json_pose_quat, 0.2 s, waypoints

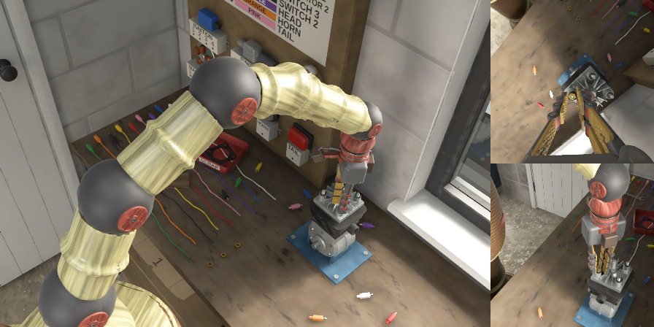R 567 -378 259, 1 1 -100, 95 30 1, 20. Base. Camera -320 -410 1306, 65 21 -73, 32 -95 2
{"arm": {"position": [0.567, -0.378, 0.259], "rotation": [0.002, 0.591, 0.806, 0.006], "gripper": 0.020}, "base": [0.000, 0.000, 0.000]}

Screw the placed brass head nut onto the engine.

{"arm": {"position": [0.567, -0.379, 0.259], "rotation": [0.001, 0.371, 0.929, 0.005]}}
